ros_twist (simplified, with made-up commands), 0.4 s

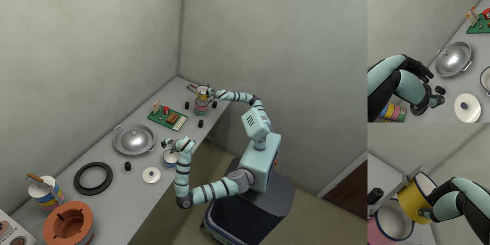R 608 -386 225, 33 -23 -92, 77 -49 40, 0, tips 13 33 104, 18 45 105, 4 45 105. L 523 300 322, 18 -3 -98, -97 16 -18, 37, tips 13 -14 105, 18 -64 106, 3 -64 105. Base. Camera 119 941 1312, 32 -63 -71, -85 -52 8

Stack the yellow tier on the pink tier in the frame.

right_twist: {linear: {x: -0.001, y: -0.002, z: -0.147}, angular: {x: 0.02, y: 0.00, z: -0.02}}
right_gripper: {position: 0.001}
right_thumb: {thumb_x: 0.000, thumb_y: 0.000, thumb_z: 0.000}
right_index: {index_x: 0.000, index_y: 0.000, index_z: 0.000}
right_middle: {middle_x: 0.000, middle_y: 0.000, middle_z: 0.000}
left_twist: {linear: {x: 0.000, y: 0.000, z: 0.000}, angular: {x: 0.00, y: 0.00, z: 0.00}}
left_gripper: {position: 0.037}
left_thumb: {thumb_x: 0.000, thumb_y: 0.000, thumb_z: 0.000}
left_index: {index_x: 0.000, index_y: 0.000, index_z: 0.000}
left_middle: {middle_x: 0.000, middle_y: 0.000, middle_z: 0.000}
cmd_vel: {linear: {x: 0.000, y: 0.000}, angular: {z: 0.000}}
